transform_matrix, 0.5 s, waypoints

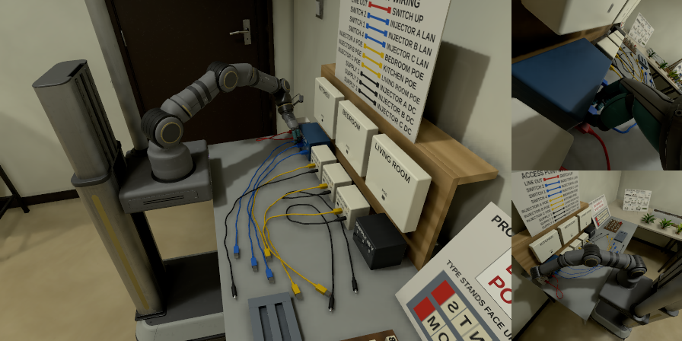R 536 193 794, 15 0 -99, -3 -100 0, 16, tips 14 27 103, 19 56 106, 4 55 104. Base. Camera 228 -913 1455, 10 81 -58, 98 -17 -7
matrix: 0.989 -0.032 0.147 0.536 -0.032 -0.999 -0.003 0.193 0.147 -0.001 -0.989 0.794; gripper: 0.016; thumb: 0.014 0.027 0.103; index: 0.019 0.056 0.106; middle: 0.004 0.055 0.104
base: 0.000 0.000 0.000

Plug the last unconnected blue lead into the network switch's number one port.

matrix: 0.989 -0.034 0.146 0.534 -0.034 -0.999 0.001 0.193 0.145 -0.006 -0.989 0.796; gripper: 0.024; thumb: 0.013 0.020 0.104; middle: 0.005 0.059 0.106
base: 0.000 0.001 0.000
